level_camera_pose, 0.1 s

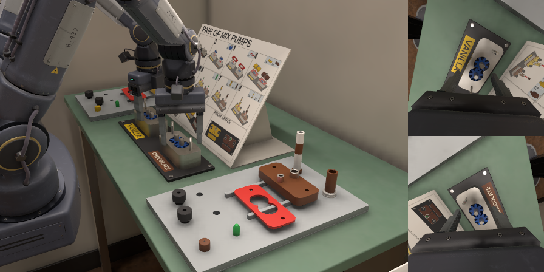R -58 394 830, 0 100 0, -100 0 -9, 72. L -151 393 1005, 0 100 0, 65 0 76, 73. Base. Camera 439, 0 42 91, 100 1 0
R486598458500600500400500491072 L462598501500600500565500576073 B500500500

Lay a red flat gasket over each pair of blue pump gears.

R486595456500600500401500490072 L462595502500600500565500576073
